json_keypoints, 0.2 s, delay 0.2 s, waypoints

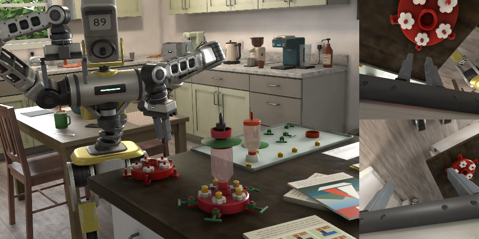R 291 -178 305, 0 0 -100, 0 100 0, 110. L 418 98 117, -6 14 -99, -90 -43 -1, 25. Base. Camera 1742 -346 486, -91 34 -22, 36 93 -5
{"right": {"points": [290.9, -178.4, 424.5, 290.9, -243.1, 304.4, 291.0, -113.1, 304.7]}, "left": {"points": [424.8, 81.1, 235.3, 397.5, 88.1, 116.5, 438.0, 107.4, 116.8]}, "base": [0.0, 0.0, 0.000]}

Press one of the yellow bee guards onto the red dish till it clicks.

{"right": {"points": [290.7, -178.1, 424.7, 290.8, -242.9, 304.6, 290.9, -112.9, 304.8]}, "left": {"points": [416.3, 133.2, 238.3, 389.9, 138.5, 119.2, 429.9, 158.8, 119.7]}, "base": [-0.7, 0.0, 0.000]}
